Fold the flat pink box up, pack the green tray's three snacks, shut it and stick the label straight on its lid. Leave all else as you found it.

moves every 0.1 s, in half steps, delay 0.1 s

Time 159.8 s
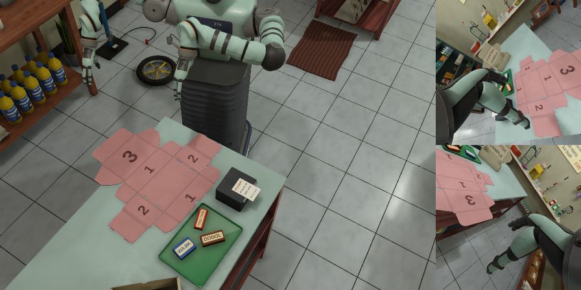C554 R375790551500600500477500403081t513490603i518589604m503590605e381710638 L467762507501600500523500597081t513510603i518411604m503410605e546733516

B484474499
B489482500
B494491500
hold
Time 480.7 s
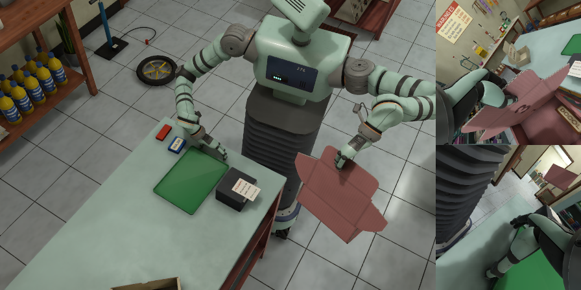C554 R498843491507600504587496451081t513483600i518596601m503596602e469810569 L591747413493600494575509566000t514467604i519457606m504456604e677727458

R473498460495500504500
R473496457495502504500
R472496459495502504500
R472498459495502504500
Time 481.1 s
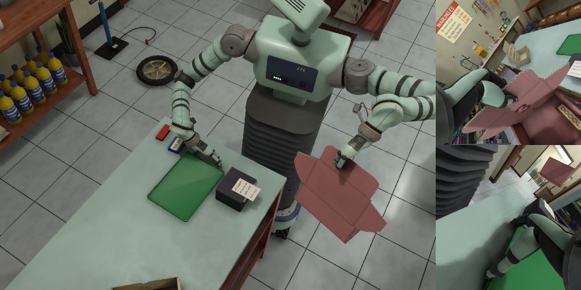C554 R492843481504600501587497451081t514483600i518596601m504596602e468810561 L591747413493600494575509566000t514467604i519457606m504456604e677727458

R473498460495502504500
R473498460495500504500
R473498460494500502500e504502461
R472496459494502502500e507502461 Li497512495
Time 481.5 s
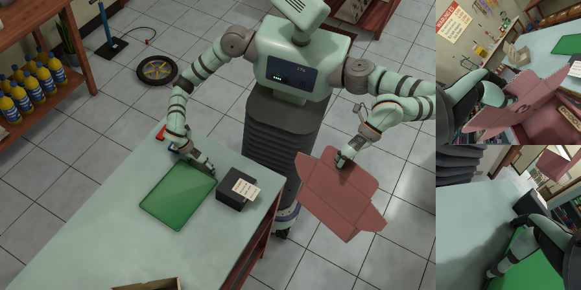C554 R485843471503600498587496451081t514483600i518596601m504596602e468809553 L591747413493600494575509566000t514467604i519457606m504456604e677727458

R472496459495502504500t499499500
R473496460495500504500
R473498460495500504500
R472498459495502504500
